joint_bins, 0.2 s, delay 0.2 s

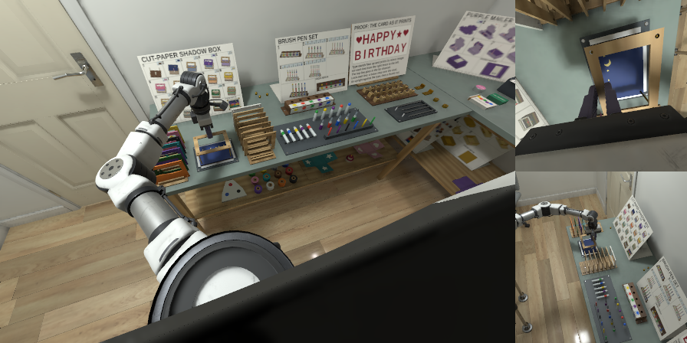R joints -35 79 82 75 -78 -94 52, 853 -26 81, 1 -2 -100, -100 2 -1, 15. Torso joints 668. Base. Camera 238 -24 642, 54 -19 -82, -33 -94 0

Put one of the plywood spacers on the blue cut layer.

129 121 132 125 135 134 129 0 128 128 128 128
